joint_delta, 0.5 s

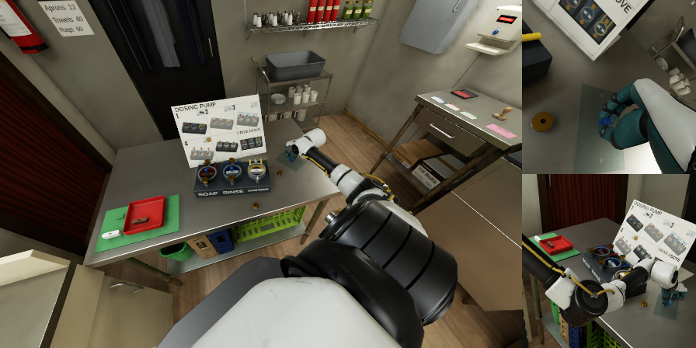R joints 3 52 80 47 -50 8, 441 -582 43, 0 0 -100, 97 -24 0, 5, tips 15 35 124, 24 55 125, 6 55 125, -9 40 60, -21 39 54. Torso joints 444. Base. Head -40 50. Camera 50 -56 682, 49 -41 -77, -64 -77 0

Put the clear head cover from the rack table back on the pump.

R490520523509492520495t500511497i499494498m499493497r500501497l500501498 B500500500
